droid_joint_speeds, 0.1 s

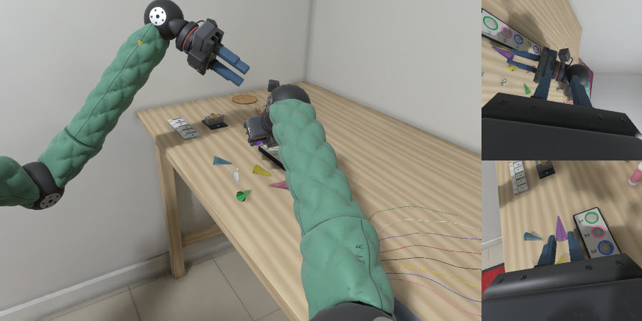R joints 69 8 -69 75 77 -55 161, 900 274 77, 19 70 -69, 97 -24 2, 23. L joints 40 30 -5 107 -108 86 40, 845 277 254, 51 -70 -51, -11 -64 76, 37. Torso joints 587. Camera 390 -386 482, 49 72 -49, 82 -57 0

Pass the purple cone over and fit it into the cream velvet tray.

[-0.32, 0.48, 0.26, 0.62, 0.05, 0.45, -0.04, 1.00, 0.03, -0.15, -0.16, -0.11, 0.01, 0.08, 0.16, 0.67, 0.004]
